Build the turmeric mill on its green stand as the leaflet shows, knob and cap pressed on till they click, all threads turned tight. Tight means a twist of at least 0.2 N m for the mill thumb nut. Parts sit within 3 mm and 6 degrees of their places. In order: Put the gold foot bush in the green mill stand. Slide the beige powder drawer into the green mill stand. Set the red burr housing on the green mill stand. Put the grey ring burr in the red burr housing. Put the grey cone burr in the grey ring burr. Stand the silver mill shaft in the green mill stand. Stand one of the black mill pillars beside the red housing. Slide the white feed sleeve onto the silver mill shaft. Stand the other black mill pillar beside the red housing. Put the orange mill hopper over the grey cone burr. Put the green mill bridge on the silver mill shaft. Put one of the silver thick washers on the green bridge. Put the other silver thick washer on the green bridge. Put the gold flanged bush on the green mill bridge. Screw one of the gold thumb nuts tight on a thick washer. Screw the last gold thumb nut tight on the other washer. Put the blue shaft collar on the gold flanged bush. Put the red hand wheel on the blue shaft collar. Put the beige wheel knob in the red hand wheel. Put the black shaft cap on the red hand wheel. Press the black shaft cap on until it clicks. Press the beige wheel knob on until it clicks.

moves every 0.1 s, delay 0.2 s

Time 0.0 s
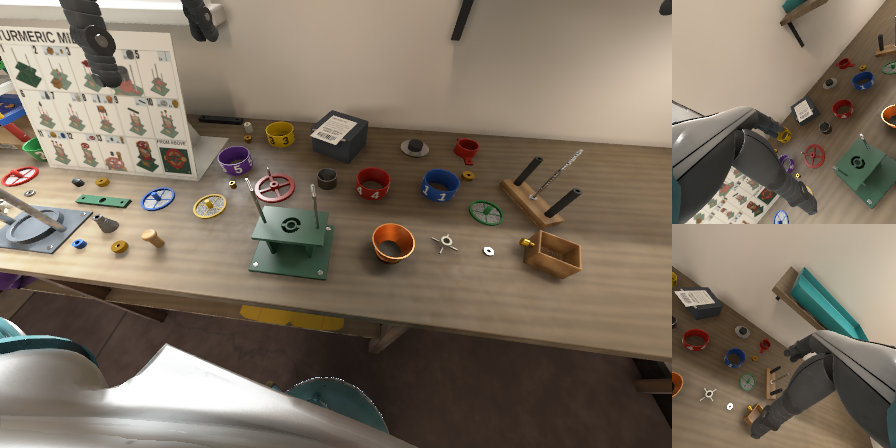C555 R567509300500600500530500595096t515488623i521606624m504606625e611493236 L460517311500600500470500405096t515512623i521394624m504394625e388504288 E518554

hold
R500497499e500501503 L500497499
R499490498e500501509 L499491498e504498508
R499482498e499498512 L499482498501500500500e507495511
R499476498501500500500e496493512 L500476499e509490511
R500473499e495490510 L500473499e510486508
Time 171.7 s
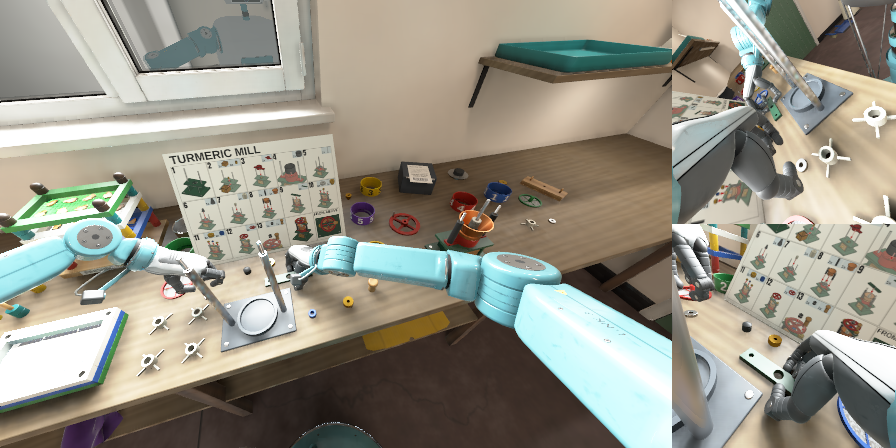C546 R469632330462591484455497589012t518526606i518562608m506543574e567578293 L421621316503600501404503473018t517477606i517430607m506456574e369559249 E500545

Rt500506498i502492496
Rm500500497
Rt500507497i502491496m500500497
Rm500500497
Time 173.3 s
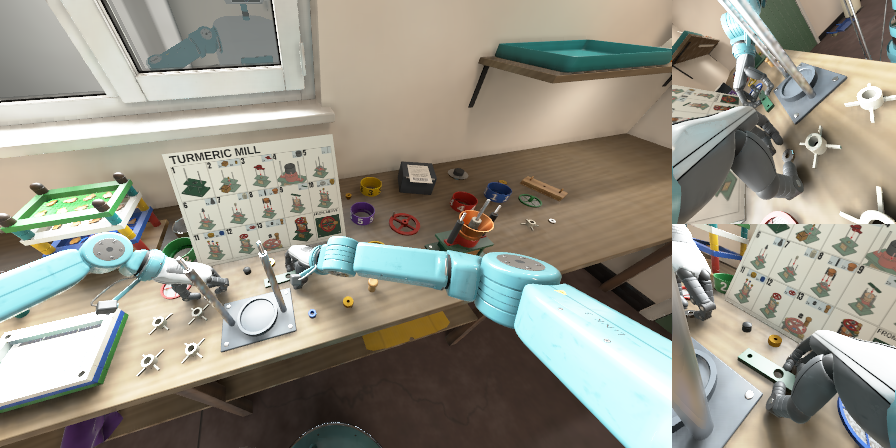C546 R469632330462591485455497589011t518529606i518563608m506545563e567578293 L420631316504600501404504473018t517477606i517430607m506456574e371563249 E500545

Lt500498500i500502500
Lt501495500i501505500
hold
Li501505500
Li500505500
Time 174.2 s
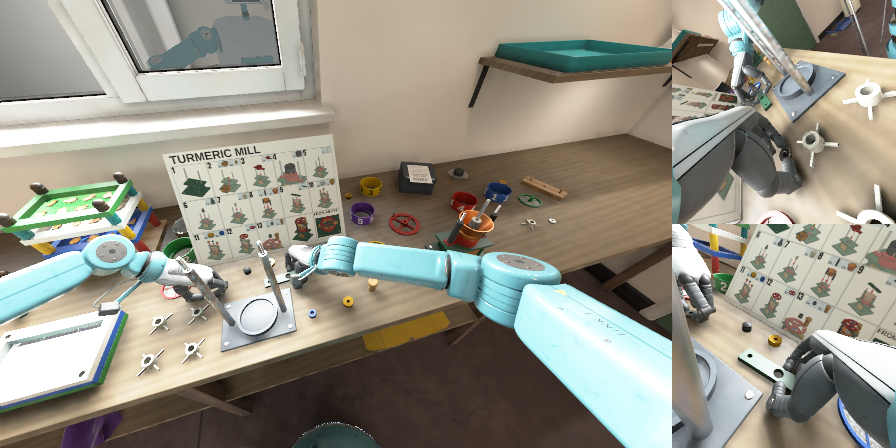C546 R469632330462591485455497589011t518529606i518564608m506545563e566578293 L420632316504600501404504473009t518471606i518438608m506456574e371563249 E500545

Lt500499500i500501499
Lt501496498i501504497m500500497
Lt501493497i502507496
Lt501492497i502508496m500500497
Lt500491496i502510495m500500497
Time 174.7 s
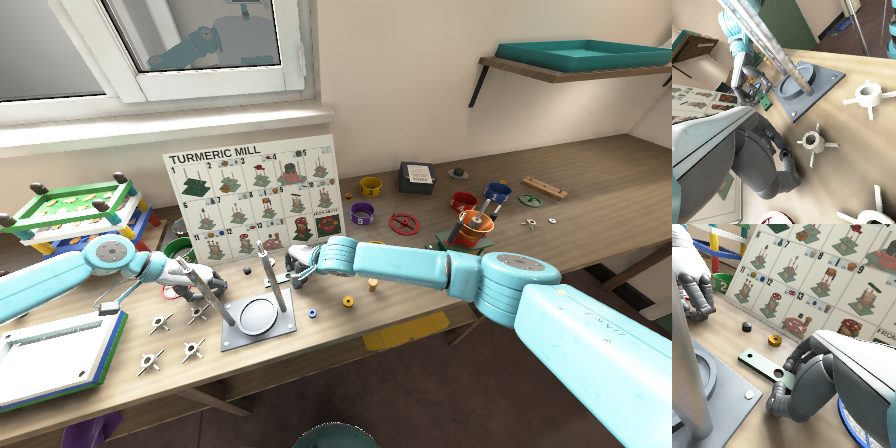C546 R469632330462591485455497589011t518529606i518564608m506545563e566578293 L420632316504600501404504473007t518469606i518439608m506456573e371563249 E500545

Lm500500497
Lm500500497
Lm500500497
hold
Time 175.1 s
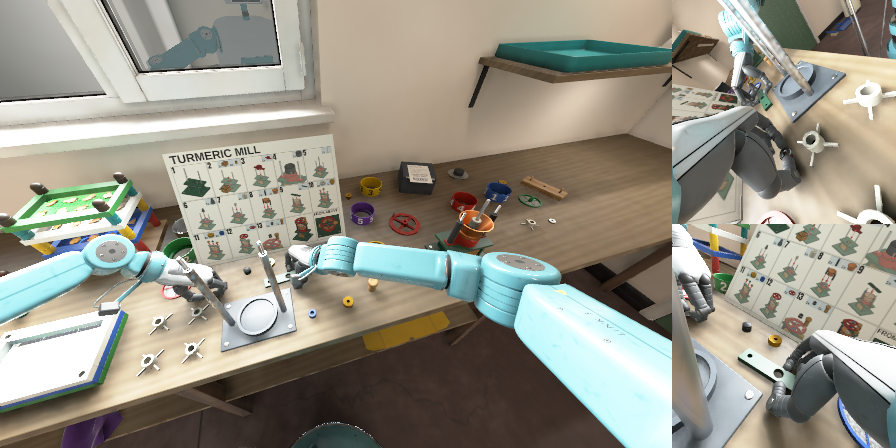C546 R469632330462591485455497589011t518529606i518564608m506545563e566578293 L420632316504600501404504473006t518469606i519439608m506456569e371563249 E500545

R502498501 L500496500m500500497
R505490503 L500486500
R510481505t500505498i501492496 L501473501500498500500t500493497i501509496m500500497
R515475507t500502498i501494497e516483507 L502462501500495500500t499496498i500507497
R521475510e520480506 L505454503500491500500t499497498i500506497m500499498
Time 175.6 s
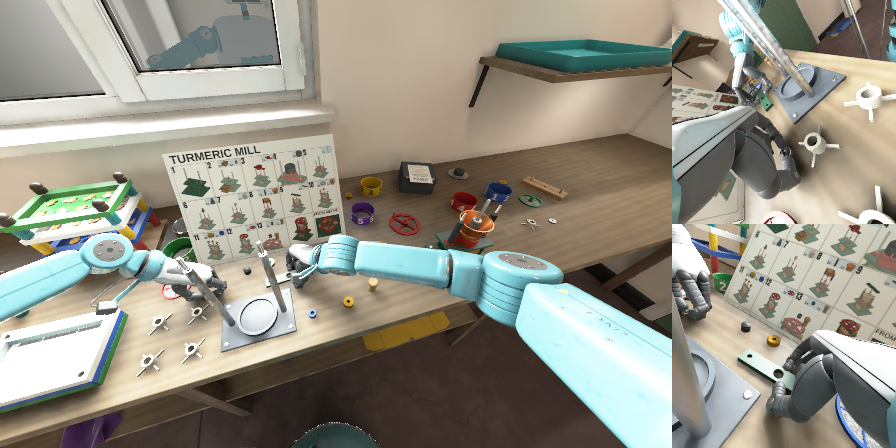C546 R470629330463591485455497589010t518529607i518563608m506545563e569576293 L420628316504600501404504472006t518469606i519439608m507456565e370561248 E500545

R529476515i501493497 L509449504500489500500i501505498
R536477518t500503498i501492497 L516448507500488500500t500497498
R541478521t500504498 L523450510500487500500i501505498
R543478522t500505497i502491496 L531455513500487499500e505496518
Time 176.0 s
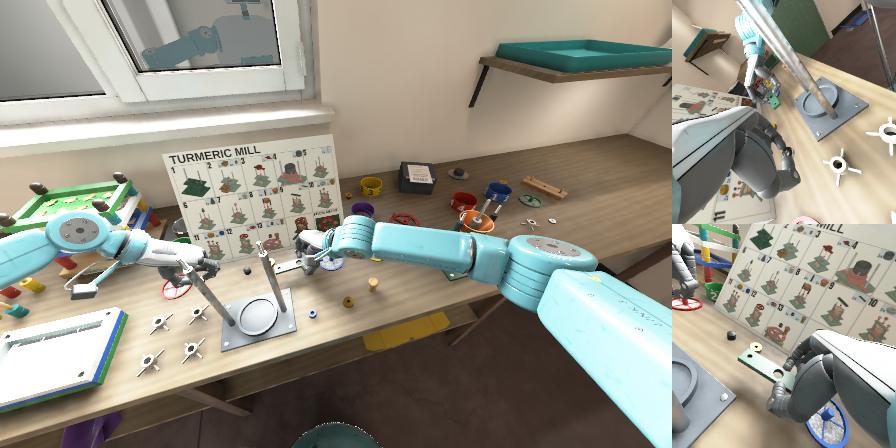C546 R478621335463591485455497589011t518529606i518563608m506545563e576570295 L422612317503600502408504462006t518469607i518440608m507455563e368555246 E500545

R545478522t500506497i502490495 L537461515500487499500t500496498e509500526
R545479522 L542466516499487500500t500497498
R546479521 L545468514499487500500
R546479519e525483491 L547469509500487500500
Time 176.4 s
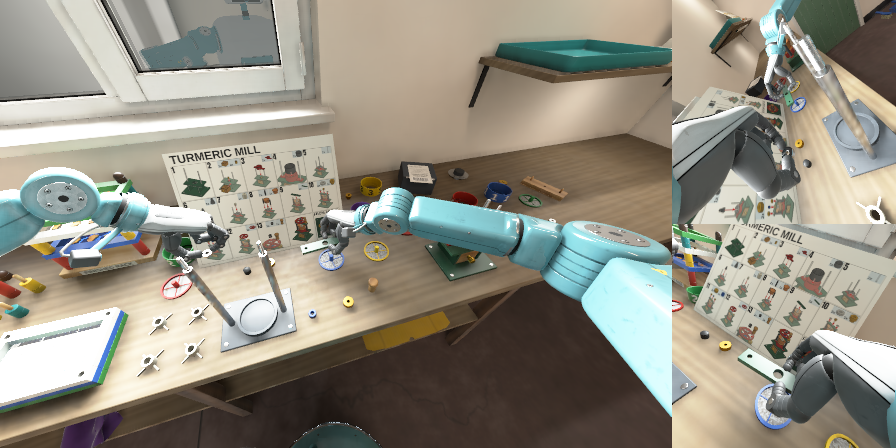C546 R496611343463591485455497589011t518529607i518563609m506545563e589562294 L434592322503600502416504446006t518468607i518440608m506455563e369552253 E500545

R547479516e524484490 L548469503500487500500
R548479514e523487488 L547469497500487499500
R549479512e523490486 L547469491500488499500t500496498i501506497
R549479509e522492485 L545471486500488500500t499495497i501507496
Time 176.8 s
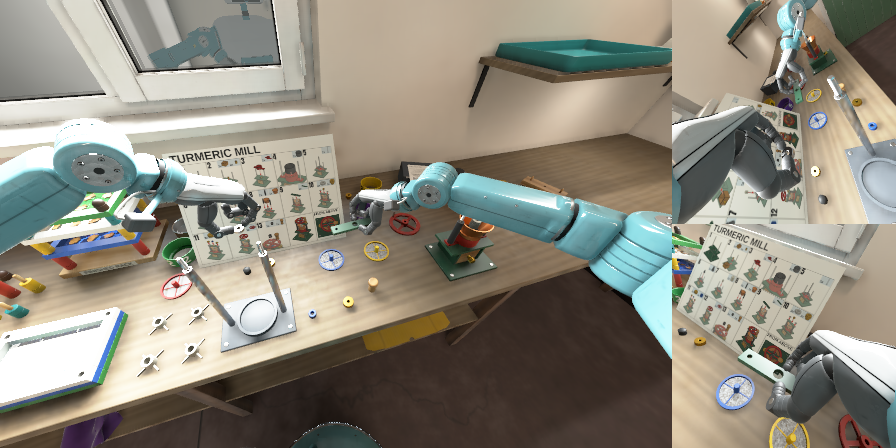C546 R515603351463591485455497589010t518529607i518563608m506545563e599555290 L453579326502600502427503431006t518468607i518440608m506455563e378553269 E500545

R549479506e521492485 L542473484500488500500t500494497i502508496
R549479503e520491484 L537476485500489499500t500493496i502509495
R550479501e519490484 L531480486500491499500t500492496i502510495
R550479498 L524484489500493500500
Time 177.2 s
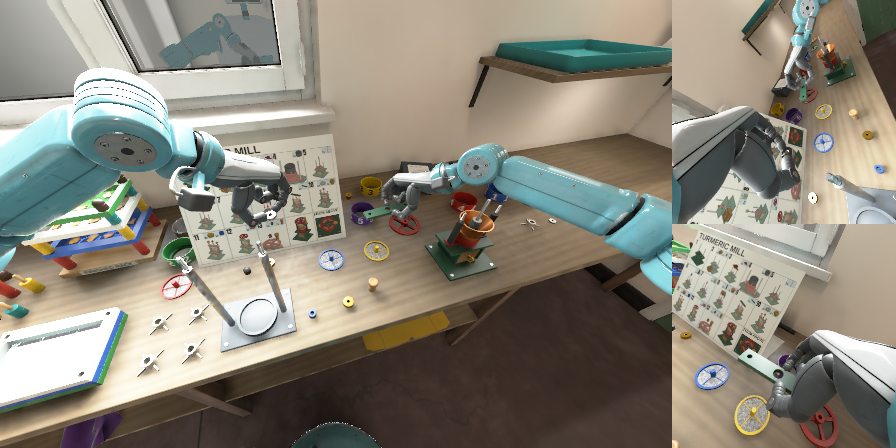C546 R538592356462591485455497589010t518529607i518563608m506545563e611550282 L473566321502600503442503419006t518468607i519440608m506455563e394547287 E500545

R550480496 L518489492500495500500
R549480494 L512493495t500493496i501508495
R549481493 L505497497500499500500t499496497i500506497m500500499
R548482493 Lt499497498i500505498
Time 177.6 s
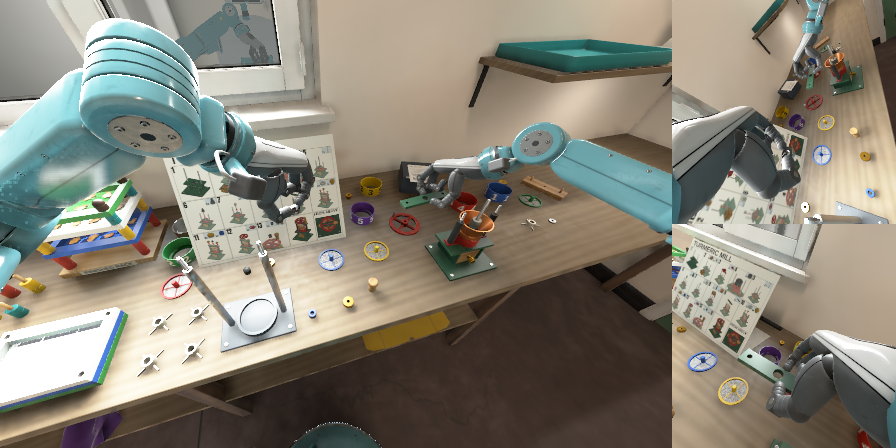C546 R558584355462591485455497589010t518529607i518563608m506545563e618547275 L483560317502600503450504414006t518468607i519440608m506455563e403542293 E500545

R545485494
R539488495
R534492495 Li501505497
R526497496
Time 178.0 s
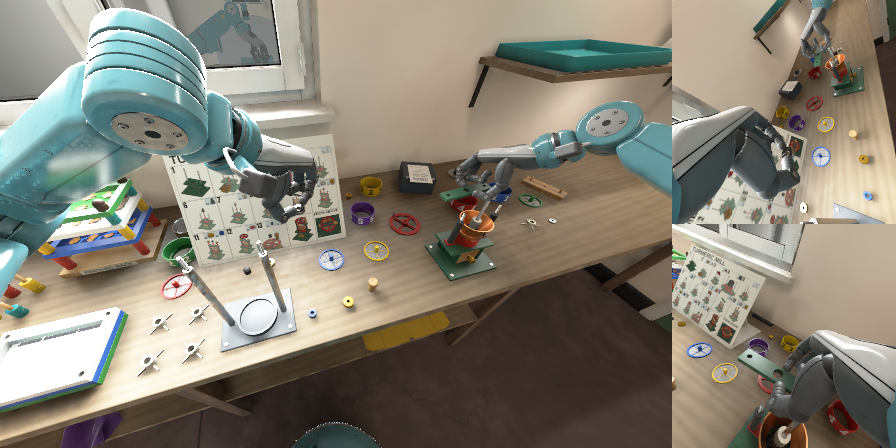C546 R578577352462591485455497589010t518529607i518563608m506545563e622545269 L484559316502600503450504413006t518468607i518440609m507455562e403542293 E500545

R518503497
R510504499e501499499
R505502500e501497499
R501500500
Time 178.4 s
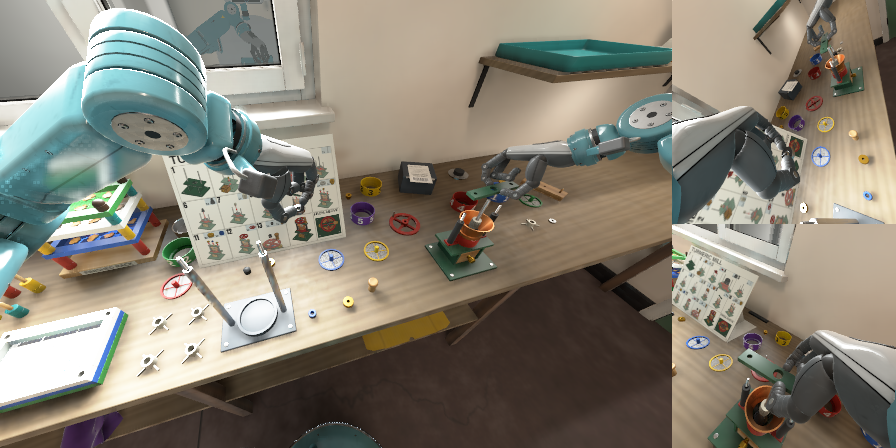C546 R587576351462591485455497589010t518529607i518563608m506545563e624545267 L484559316502600503450504413006t518468607i518440608m507455562e403542293 E500545

hold
hold
hold
R500501500
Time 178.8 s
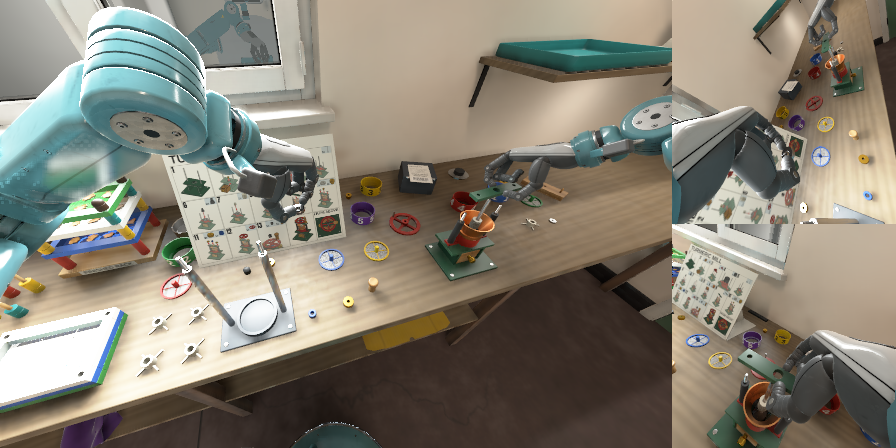C546 R588576351463591485455497589010t518529607i518563608m506545563e624544267 L484559316502600503450504413006t518468607i518440608m507455562e403542293 E500545

R499503500
R499504499499501501500
R499504499499502501500i501491496
R499505499499503501500
R499505500499502501500
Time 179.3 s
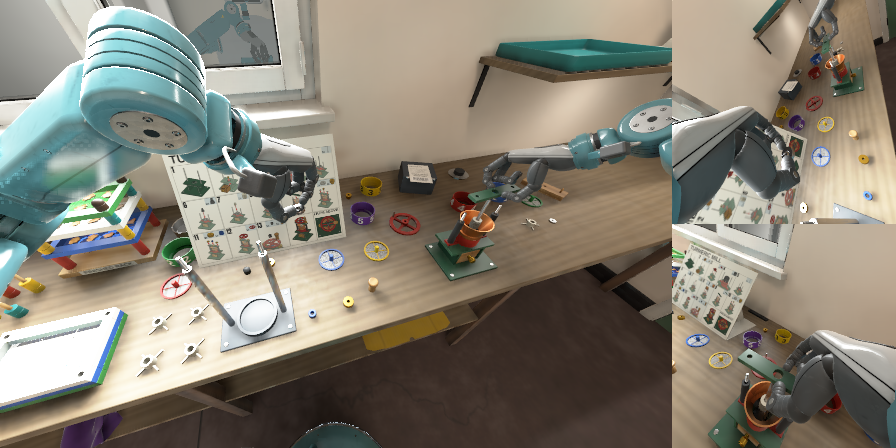C546 R588578350462591484456497590010t518529607i518563608m506545563e624544267 L484559316502600503450504413006t518468607i518440608m507455562e404542293 E500545

R500505500498502501500
R500504500
R500505500499501500500
R500505500500501500500
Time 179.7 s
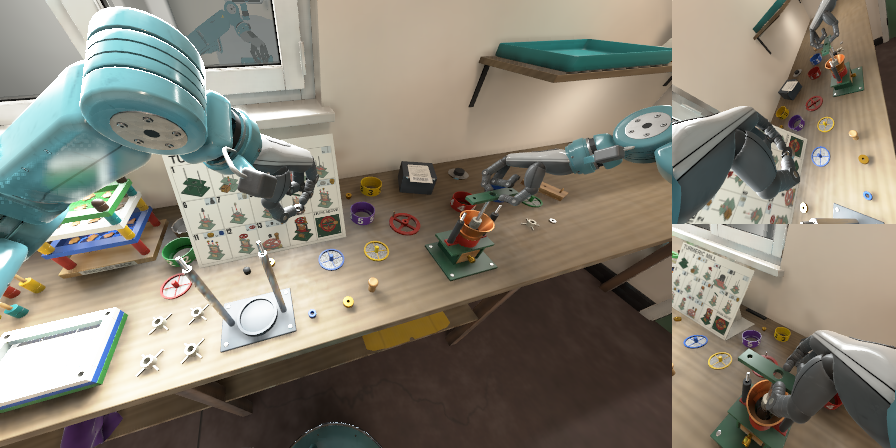C546 R588580350460590484459499591011t518529607i518563609m506545563e624545266 L484559316502600503450504413006t518468607i518440608m507455562e403542293 E500545

R500506500
R500506500
R500506500
R500505500
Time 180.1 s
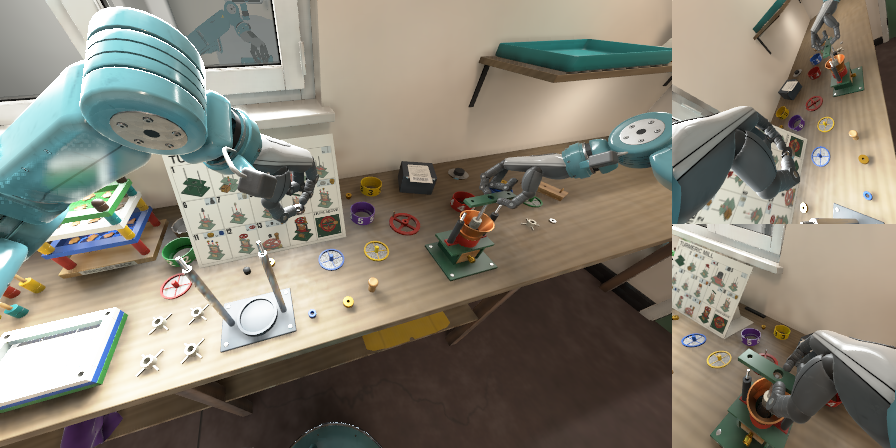C546 R588582350460590484460499592011t518529607i518563609m506545563e624546266 L484559316502600503450504413006t518468607i518440608m507455562e403542293 E500545

R499505500
R499505499
R499506499
R500506500
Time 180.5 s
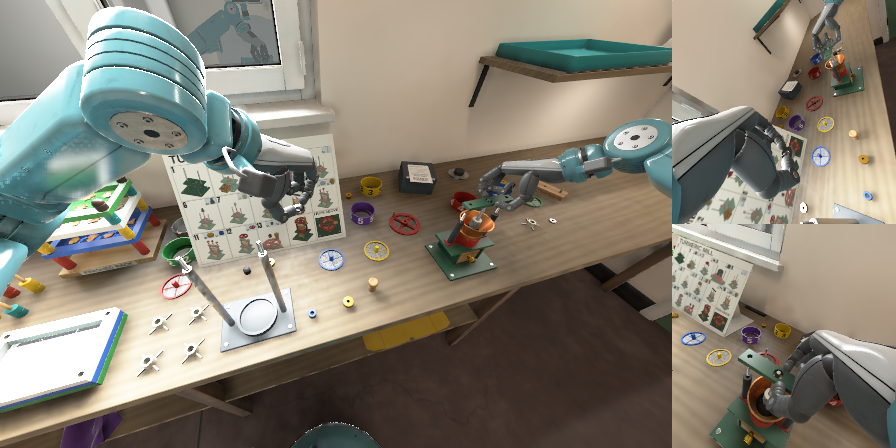C546 R588584350460590484460499592011t518529607i518563609m506545563e624547266 L484559316502600503450504413006t518468607i518440608m507455562e403542293 E500545

R500506500
R500506500
R500505500
R500505500
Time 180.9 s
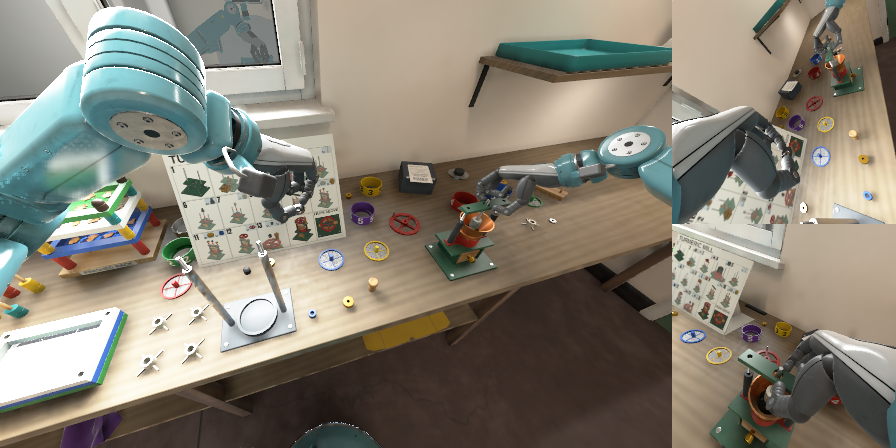C546 R587587350460590484460499592011t518529607i518563609m506545563e624548266 L484559316502600503450504413006t518468607i518440608m507455562e403542293 E500545

R500506500
R500506500
R500506500
R500506500
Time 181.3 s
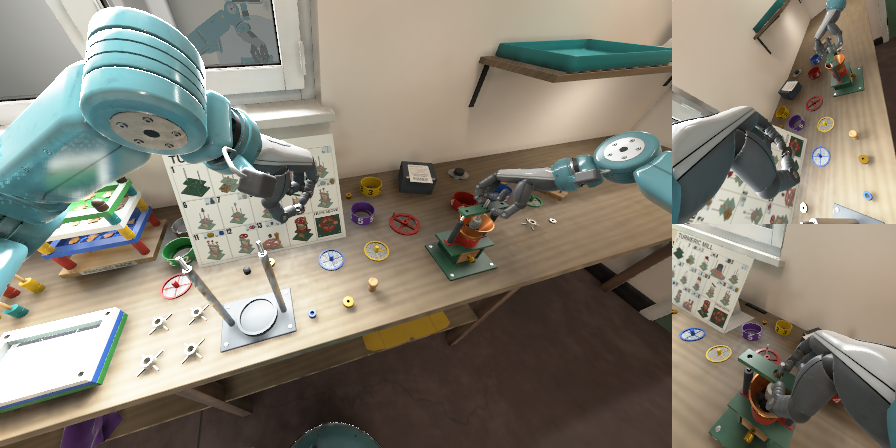C546 R587589350460590484460499592011t518529607i518563609m506545563e624548265 L484559316502600503450504413006t518468607i518440608m507455562e403542293 E500545

R500506500
R500505500
R500505500
R500506500
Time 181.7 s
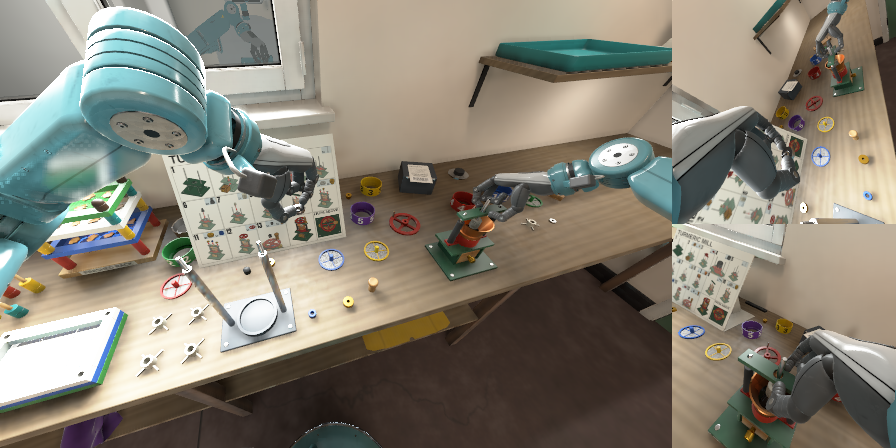C546 R587592350460590484460499592010t518529607i518563609m506545563e624549265 L484559316502600503450504413006t518468607i518440608m507455562e403542293 E500545

R500506500
R500506500
R500504500t500503498i501495498
R500500500t500500501i500499500
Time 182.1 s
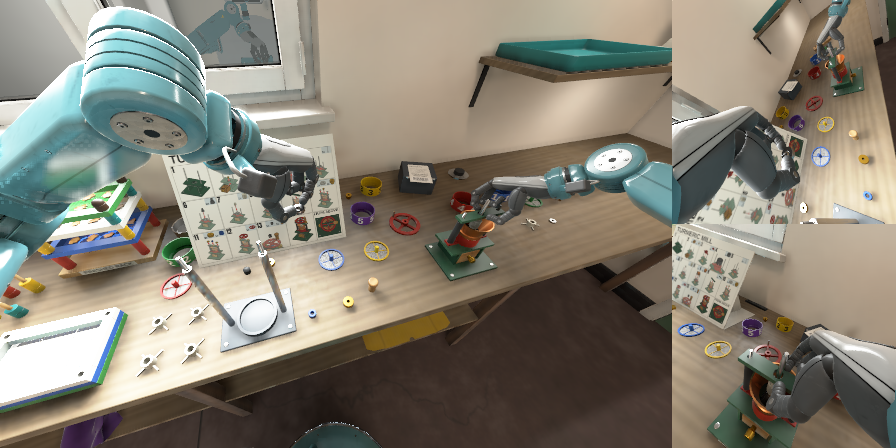C546 R587594350460590484460499592010t518529607i518563608m506545563e624550266 L484559316502600503450504413006t518468607i518440608m507455562e403542293 E500545

Rt500499500i500501500
Rt500498500i500502500
Rt500497500i500502499
Rt500496501i500503500
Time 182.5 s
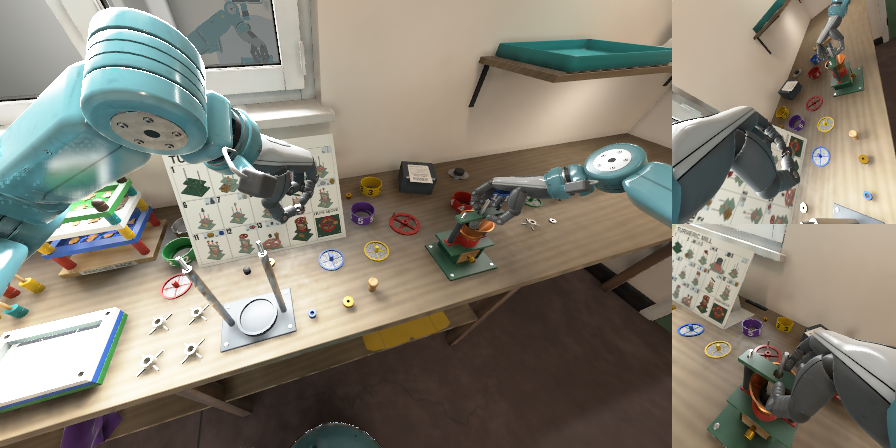C546 R587594350460590484460499592012t518528607i517564609m506545563e624550266 L484559316502600503450504413006t518468607i518440608m507455562e403542293 E500545

Rt499493501i499507500m500499504
Rt499497499i499506499m500500506
Rm500500507
Rt500506499i501494500m500500508
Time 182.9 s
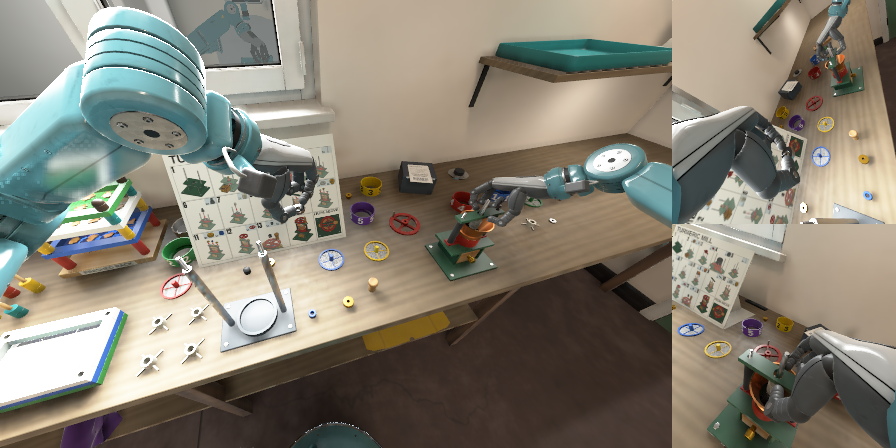C546 R587594350460590484460499592020t518522608i517569609m506544565e624550266 L484559316502600503450504413006t518468607i518440608m507455562e403542293 E500545

Ri500495500
hold
Ri501495500
Ri501495500
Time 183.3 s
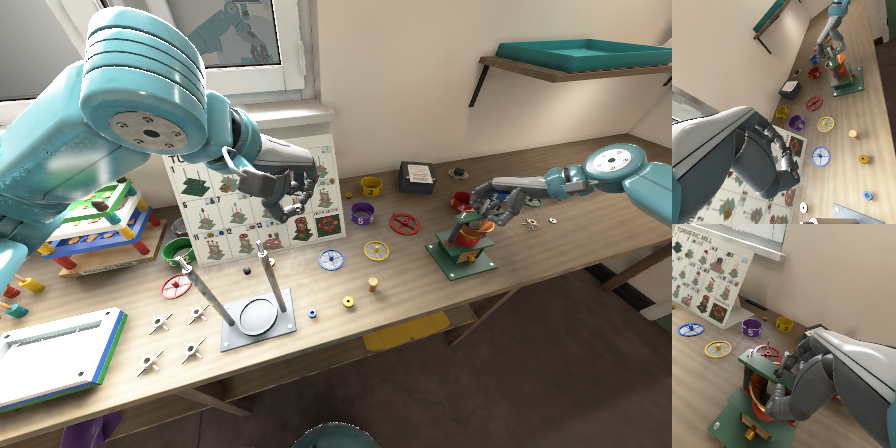C546 R587594350460590484460499592014t517526607i517567608m506544574e624550266 L484559316502600503450504413006t518468607i518440608m507455562e403542293 E500545

Rt500501500i501495500
Rt500499499i500499499
Rt500502498i500498498m500500499
Rt500505498i500496497m500500497
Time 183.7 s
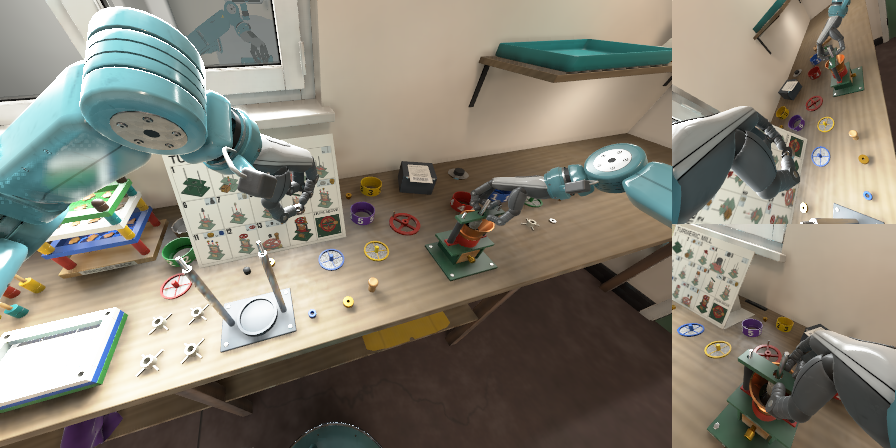C546 R587594350460590484460499592012t517527607i518563608m506544574e624550266 L484559316502600503450504413006t518468607i518440608m507455562e404542293 E500545

Ri501494497
Rt500506499i501493498m500500497
Rm500500497
Rt500506498m500500497
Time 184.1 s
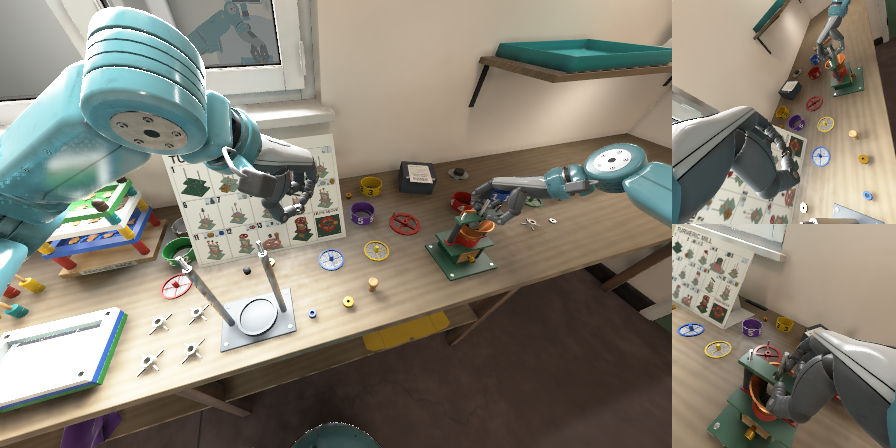C546 R587594350460590484460499592011t517528606i518563607m506544571e624550266 L484559316502600503450504413006t518468607i518440608m507455562e404542293 E500545

Rm500500497
hold
Rm500500497
hold
hold
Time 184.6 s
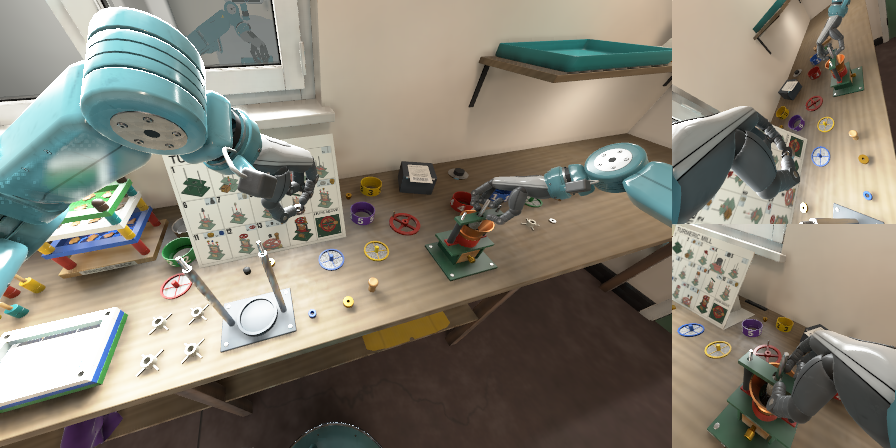C546 R587594350460590484460499592010t517529607i518563608m506544566e624550266 L484559316502600503450504413006t518468607i518440608m507455562e404542293 E500545

Rm500500497
hold
R501501500
hold
R500502500
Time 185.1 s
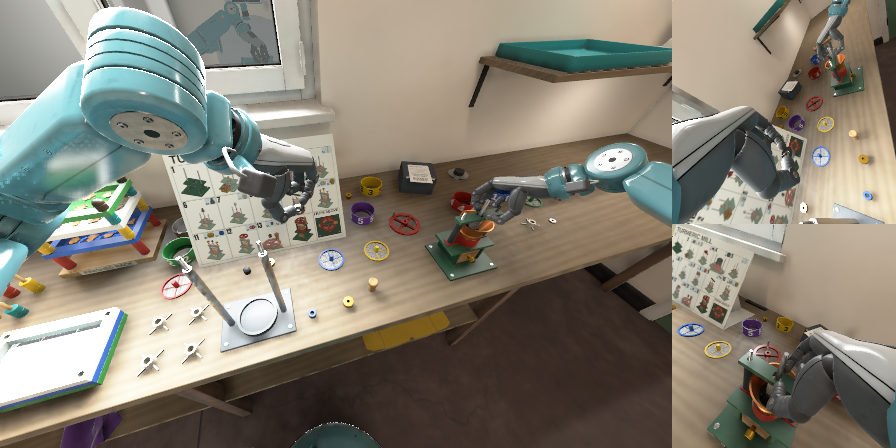C546 R588594350460590484460499592010t517529607i518563608m506544563e624550266 L484559316502600503450504413006t518468607i518440608m507455562e404542293 E500545

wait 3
R500503501
hold
hold
R500502500
hold
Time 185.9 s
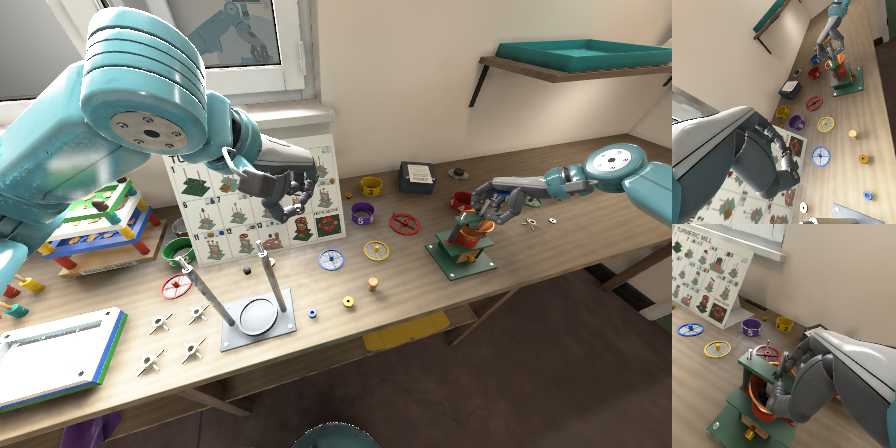C546 R588594350460590484460499592010t518529607i518563608m506544563e624551266 L484559316502600503450504413006t518468607i518440608m507455562e404542293 E500545

R500503500
hold
hold
hold
R500500500
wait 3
Rt500504498i501495498m500501500
Rt500501499i500498499
Rt500499500i500501500m500499500
Rt500498500i500502500m500499500
Rt500497500i500503500
Rt499495500i499506500m500500503
Rt499495500i499507499m500500506
hold
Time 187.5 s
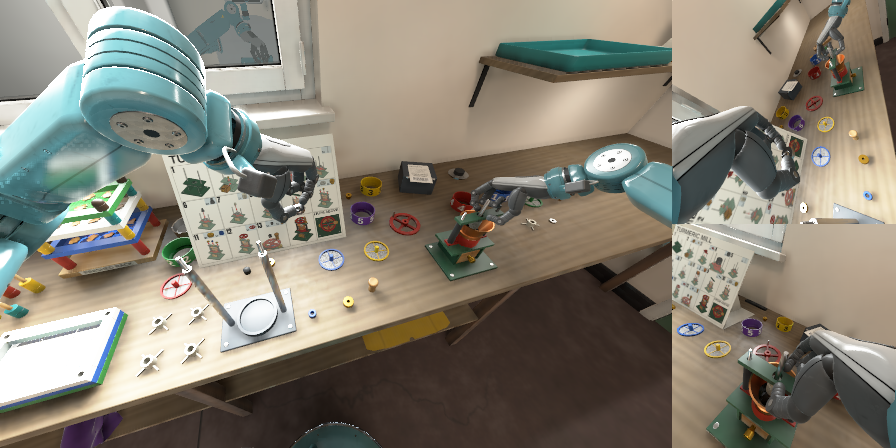C546 R588594350460590484460499592013t518526607i518565608m506544563e624551266 L484559316502600503450504413006t518468607i518440608m507455562e404542293 E500545

Rm500500506
Rt500500499m500500506
hold
hold
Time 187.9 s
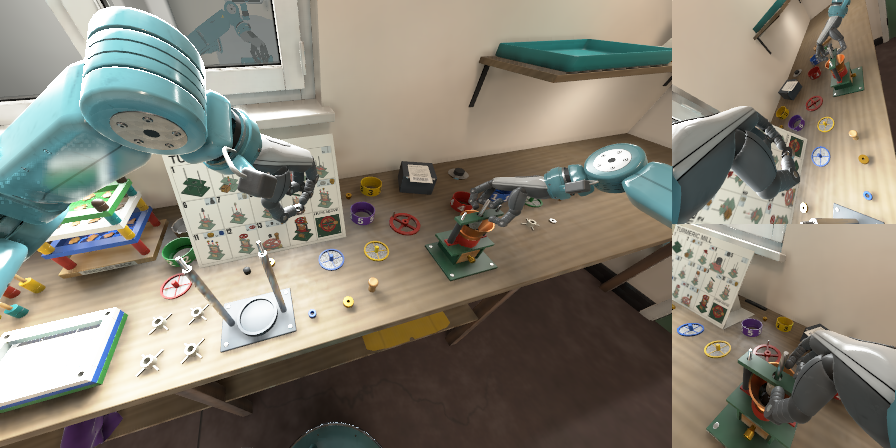C546 R588594350460590484460499592021t517522607i517572607m506543569e624551266 L484559316502600503450504413006t518468607i518440608m507455562e403542293 E500545

R500492500
R500482500
R500471499
R500466499
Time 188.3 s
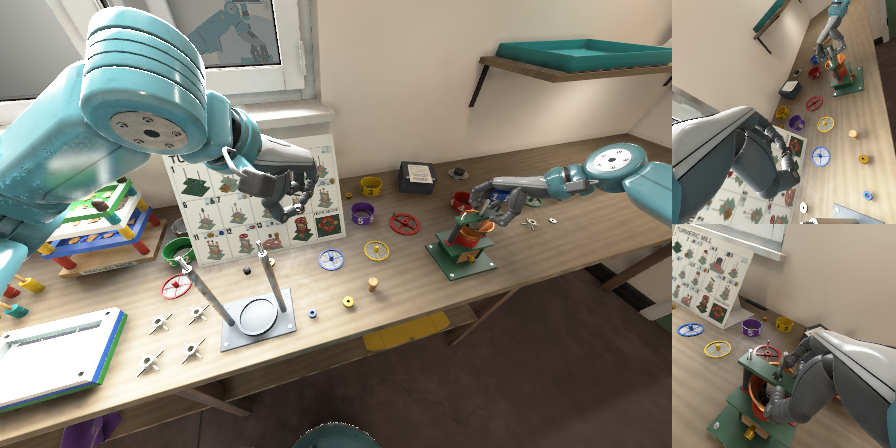C546 R588592350460590484460499592020t517522606i517572607m506543574e624549266 L484559316502600503450504413006t518468607i518440608m507455562e403542293 E500545

R500468500
R500475500
R499483500501501499500t500502500i500498500
R499488500502502496500t500501500i500499500
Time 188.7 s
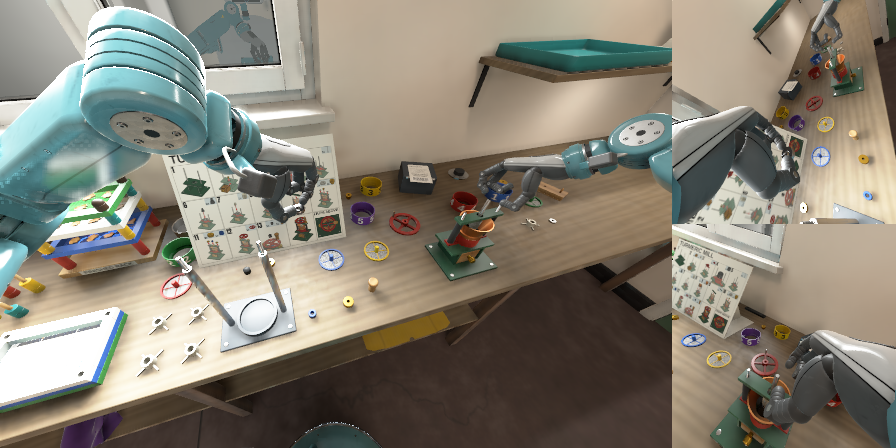C546 R588581350460590484460498592020t517522606i517572607m506543574e624546266 L484559316502600503450504413006t518468607i518440608m507455562e404542293 E500545

R499491499504504491500t500502500i500498500
R498493499506505486500t500500501i500500501
R497494498507506483500
R497494498507507482500t500499500
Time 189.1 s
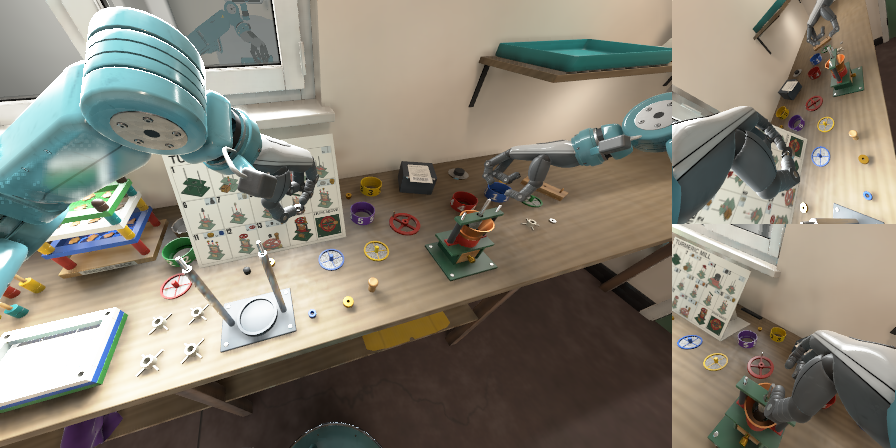C546 R588574350468594489464498593018t517524606i517570607m506543574e626543264 L484559316502600503450504413006t518468607i518440608m507455562e403542293 E500545

R497495499507507482500
R497496499506506483500
R498497500504504489500
Ri500500499
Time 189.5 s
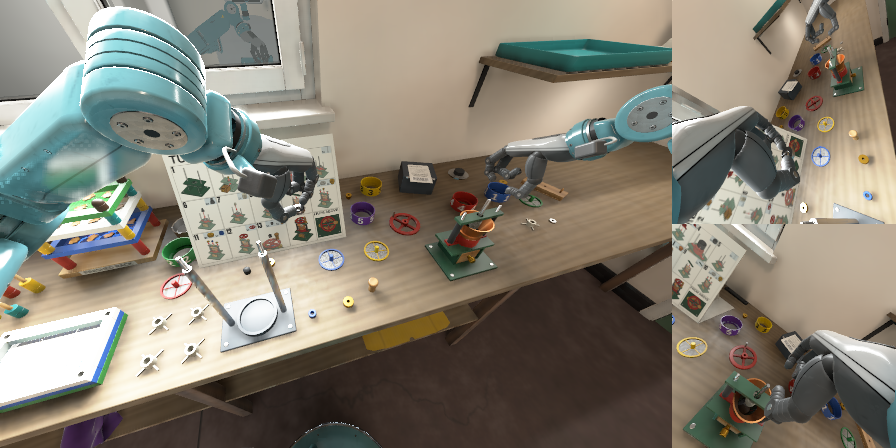C546 R587573350489599500471497596019t517523607i517571608m506543574e627541262 L484559316502600503450504413006t518468607i518440608m507455562e404542293 E500545

hold
hold
hold
B501498500
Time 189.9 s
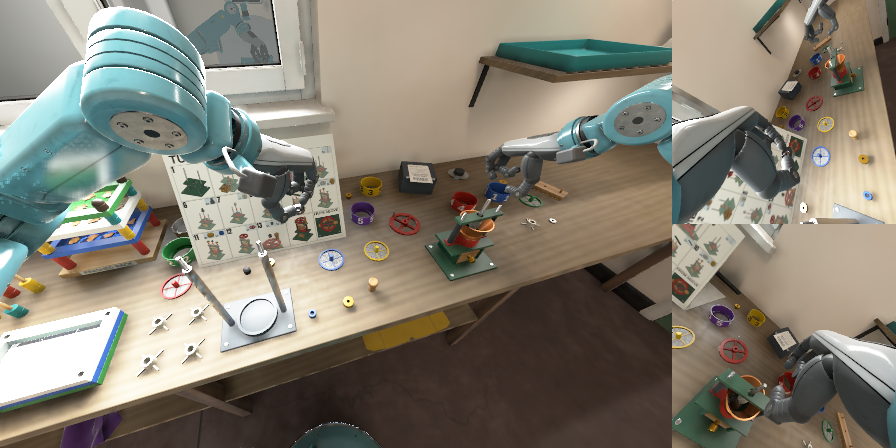C546 R587572350499600504474496597019t517523606i517571607m506543574e627540262 L484559316502600503450504413006t518468607i518440608m507455562e403542293 E500545

B503492500
B507482500
B512472500
B515464500
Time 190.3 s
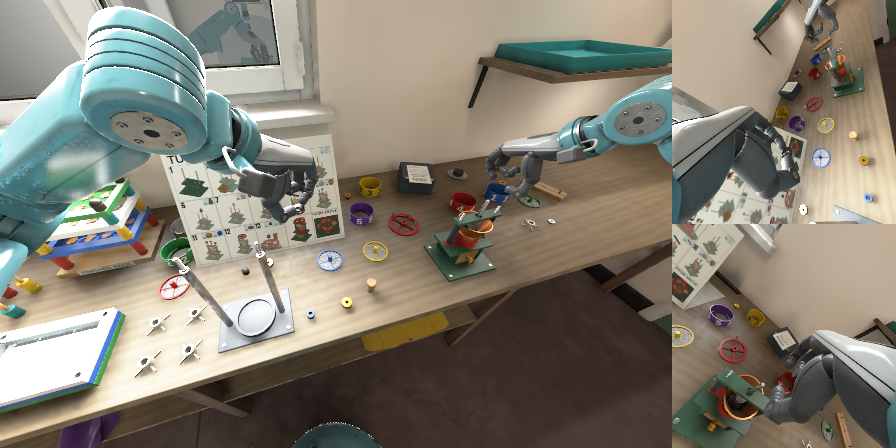C546 R588572350499600504474496597019t517523606i517571607m506543574e627540262 L484559316502600503450504413006t518468607i518440608m507455562e404542294 E500545

B518456500
B521450500
B523445500
B524441501
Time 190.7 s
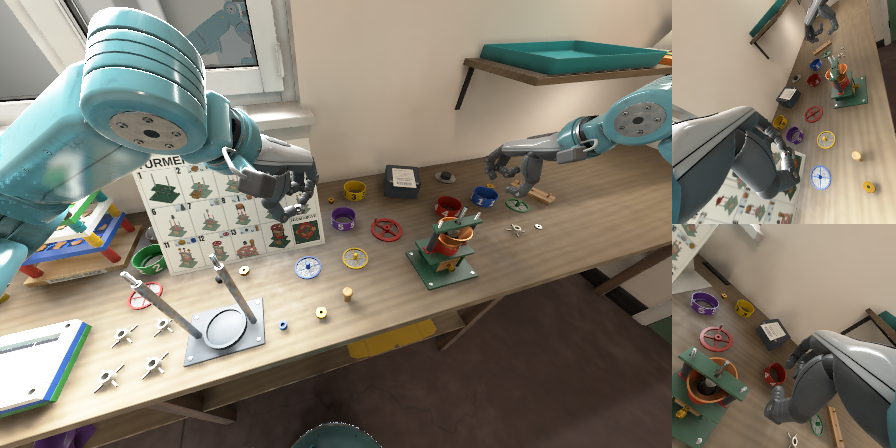C546 R587572350499600504474496597019t517523606i517571607m506543574e627540263 L484559316502600503450504413006t518468607i518440608m507455562e404542294 E500545

B525438501
B526437500
B526438500
B525440500
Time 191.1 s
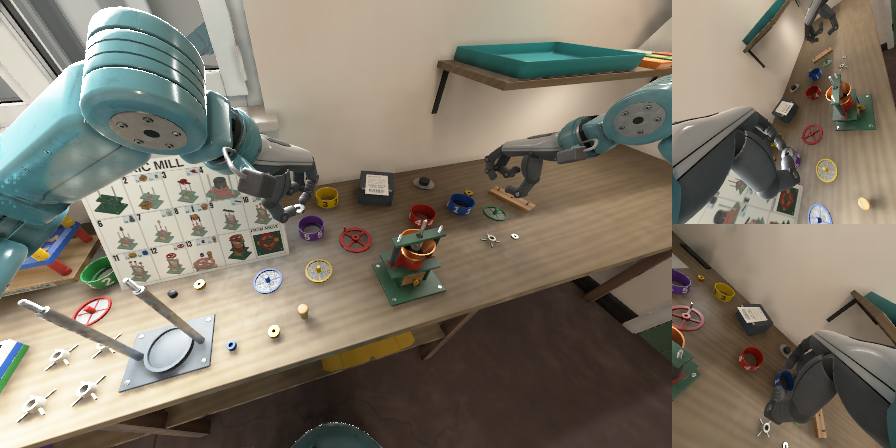C546 R587572350499600504474496597019t517523606i517571607m506543574e623540261 L484559316502600503450504413006t518468607i518440608m507455562e400542292 E500545

B523443500
B521448500
B519454500
B516461500
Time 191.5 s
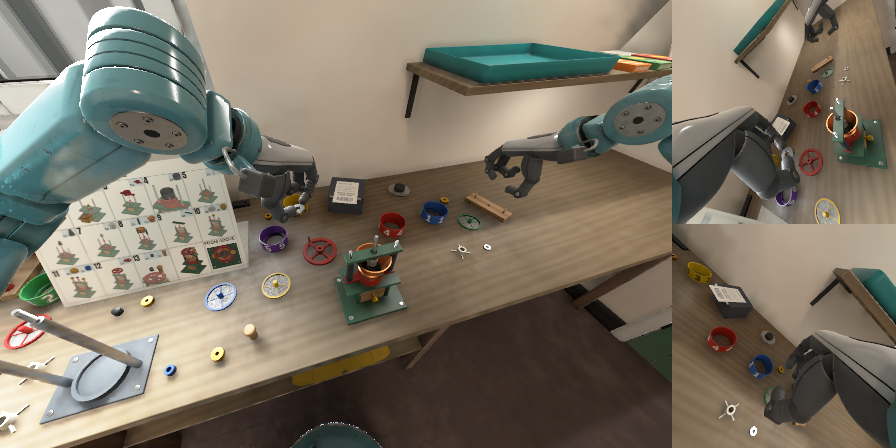C546 R587572350499600504474496597019t517523606i517571607m506543574e626540262 L484559316502600503450504413006t518468607i518440608m507455562e403542293 E500545

B513469501
B509478501
B505487500
hold
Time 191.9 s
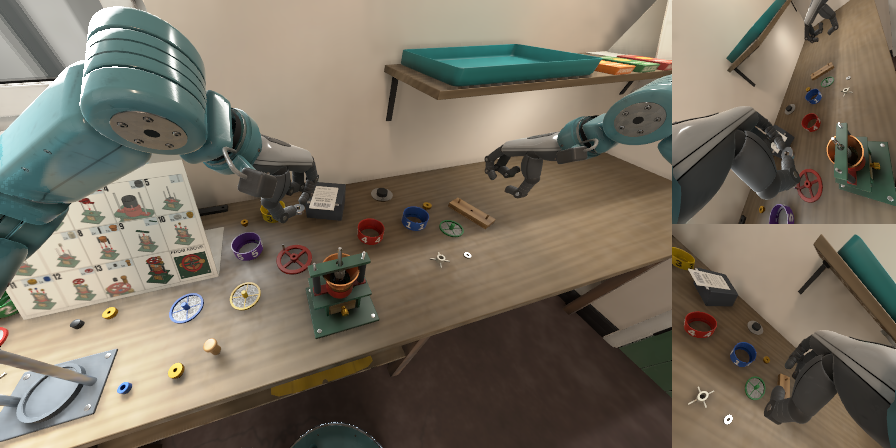C546 R587572350499600504474496597019t517523606i517571607m506543574e625540262 L483559316502600503450504413006t518468607i518440608m507455562e402542293 E500545

hold
hold
hold
hold
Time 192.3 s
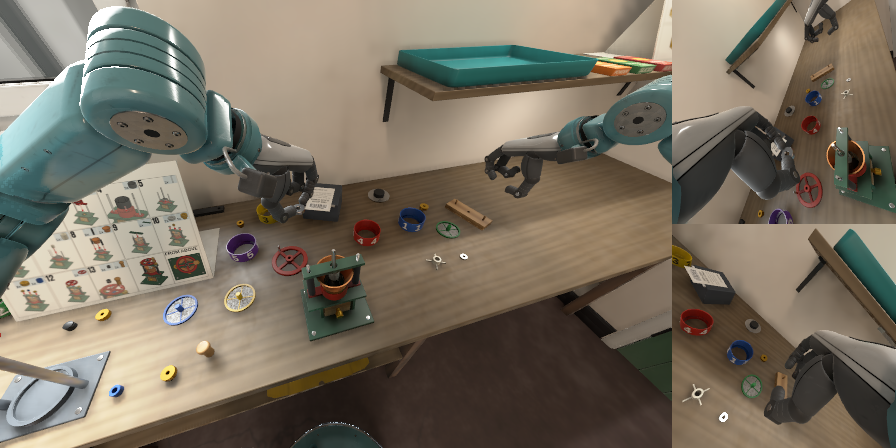C546 R587572350499600504474496597019t517523606i517571607m506543574e627540262 L484559316502600503450504413006t518468607i518440608m507455562e404542294 E500545

R501508499 L508504500
R501518498 L516508500
R502529498 L525513500
R502535498 L531516500
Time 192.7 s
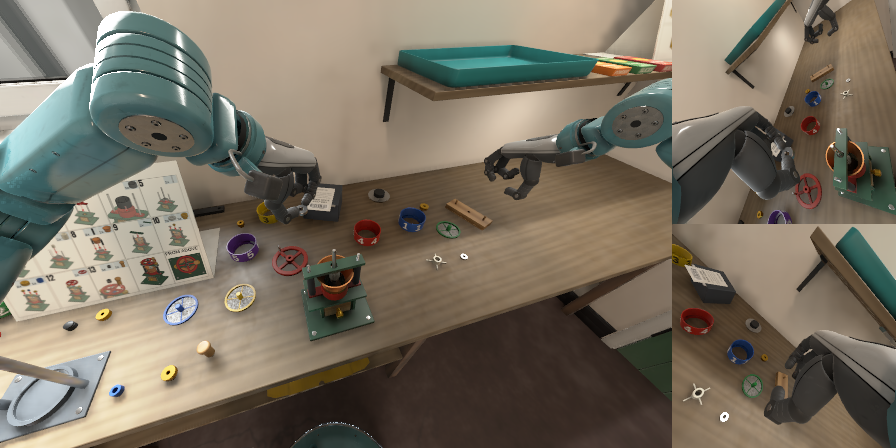C546 R588574350499600504474496597019t517523606i517571607m506543574e627541262 L486560316502600503450504413006t518468607i518440608m507455562e405542294 E500545

R502542497 L536521500500499500500
R503547496500499500500 L538525500
R503549496 L533528500
R503548497 L526530500t499496497i501506497
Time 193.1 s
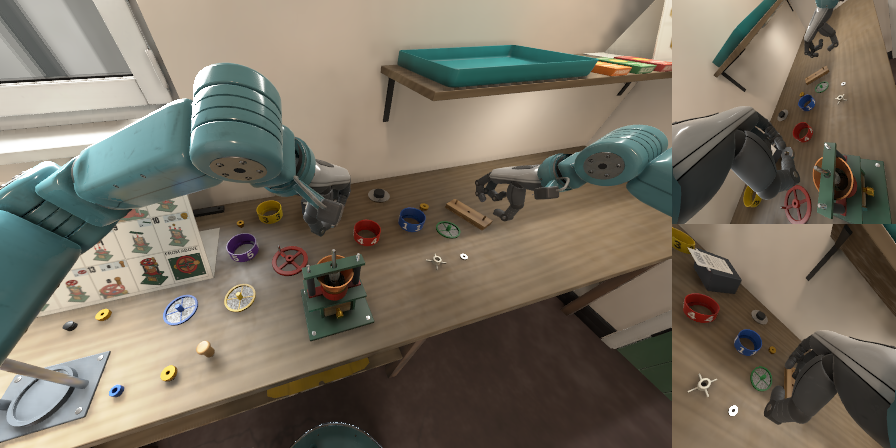C546 R588592349499600503474496596019t517523606i517571607m506543574e628546259 L501569316501600503451503413006t518468607i518440608m507455562e419546299 E500545

R502545497 L516529500
R501541497 L510526500
R501535498e498507502 L505521500
R501529498500499500500 L502515500
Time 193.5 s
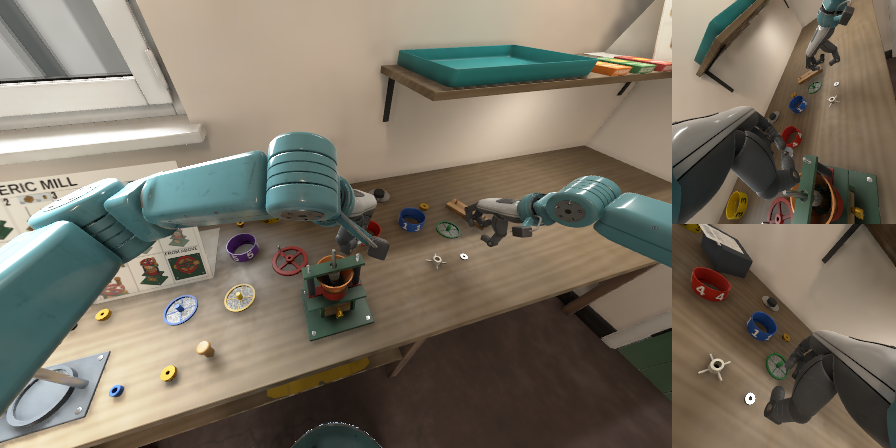C546 R589611347499600503473496596019t517523606i517571607m506543574e628551258 L509581317501600503451503413006t518468607i518440608m507455562e425553300 E500545

R501521499 L500509500
R500516499
R500508500 L500500500500499500500
hold
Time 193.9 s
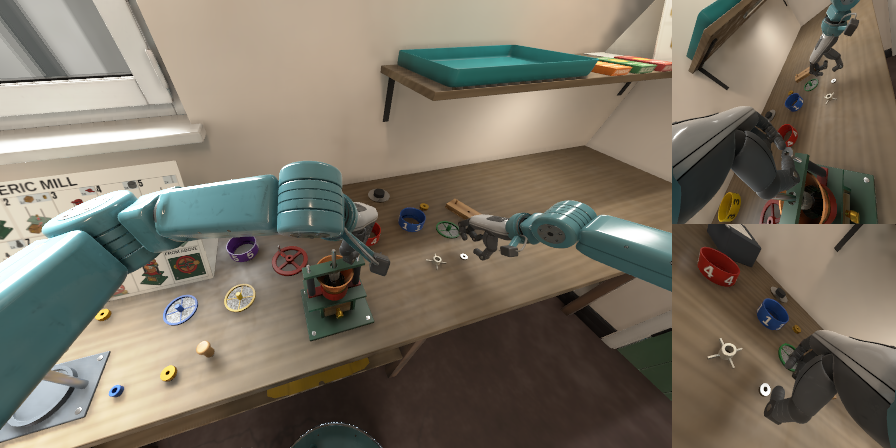C546 R590621347499600503472496596019t517523606i517571607m506543574e627554259 L509585317502600503451503413006t518468607i518440608m507455562e425555299 E500545

hold
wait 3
L499500500
hold
L499500500
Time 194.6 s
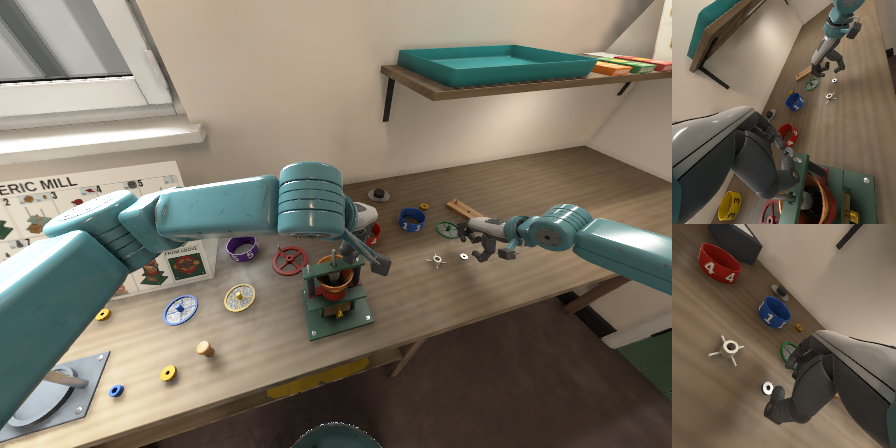C546 R590621347499600503472496596019t517523606i517571607m506543574e627554259 L509585317502600503452503413006t518468607i518440608m507455562e425555299 E500545

hold
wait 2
L500502501
L500504502
L500505502
